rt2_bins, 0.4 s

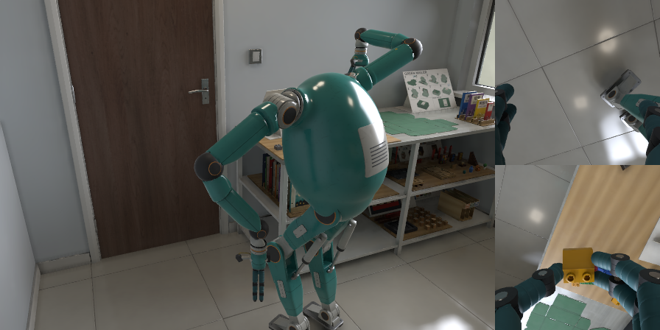R 195 -573 1109, -2 -1 -100, 100 7 -2, 25, tips 0 -20 145, 12 22 146, -12 22 146. L -8 396 521, 0 -1 -100, 67 -75 1, 126, tips 0 75 145, 12 -74 147, -12 -74 147. Base. Camera -802 1275 1480, 64 -67 -38, -72 -69 0

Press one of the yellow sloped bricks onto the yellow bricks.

0 128 128 128 128 128 128 234 128 128 128 128 128 128 128 128 128 128 128 128 128 128 128 0 128 128 128 128 128 128 128 128 128 99 76 138
